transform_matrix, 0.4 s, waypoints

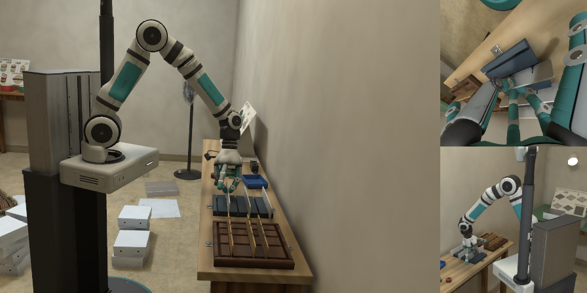R 476 162 63, 12 -30 -95, 93 37 0, 3, tips 0 -7 146, 112 -36 129, 6 8 145, -7 8 145, -112 -36 129. Base. Camera 798 -960 551, -30 92 -27, 94 33 7
matrix: -0.346 0.930 0.123 0.476 0.880 0.367 -0.301 0.162 -0.325 0.004 -0.946 0.063; gripper: 0.003; thumb: 0.000 -0.007 0.146; index: 0.112 -0.036 0.129; middle: 0.006 0.008 0.145; ring: -0.007 0.008 0.145; little: -0.112 -0.036 0.129
base: 0.000 0.000 0.000

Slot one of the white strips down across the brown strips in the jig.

matrix: -0.610 0.767 0.197 0.498 0.727 0.641 -0.246 0.123 -0.315 -0.007 -0.949 0.117; gripper: 0.000; thumb: 0.000 -0.001 0.143; middle: 0.002 0.004 0.142; ring: -0.003 0.004 0.141
